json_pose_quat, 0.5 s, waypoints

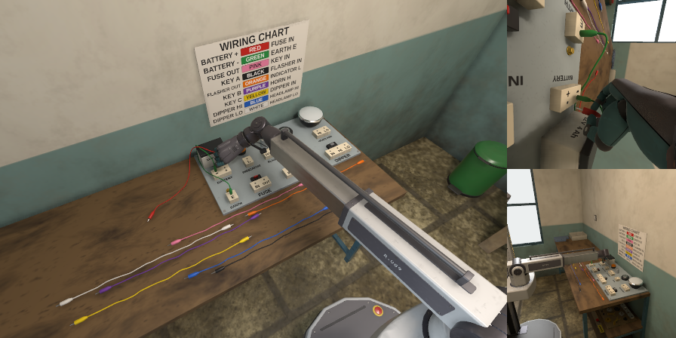R 874 331 82, 62 43 -65, -57 82 0, 0, tips 16 37 104, 19 58 104, 7 32 70, -8 29 64, -17 31 56. Base. Camera 158 450 841, 61 -23 -76, -39 -92 -3
{"arm": {"position": [0.874, 0.331, 0.082], "rotation": [0.399, -0.273, 0.866, 0.124], "gripper": 0.000, "thumb": [0.016, 0.037, 0.104], "index": [0.019, 0.058, 0.104], "middle": [0.007, 0.032, 0.070], "ring": [-0.008, 0.029, 0.064], "little": [-0.017, 0.031, 0.056]}, "base": [0.000, 0.000, 0.000]}

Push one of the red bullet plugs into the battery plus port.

{"arm": {"position": [0.874, 0.331, 0.078], "thumb": [0.016, 0.041, 0.102], "index": [0.021, 0.052, 0.100], "ring": [-0.008, 0.029, 0.063], "little": [-0.016, 0.031, 0.057]}}
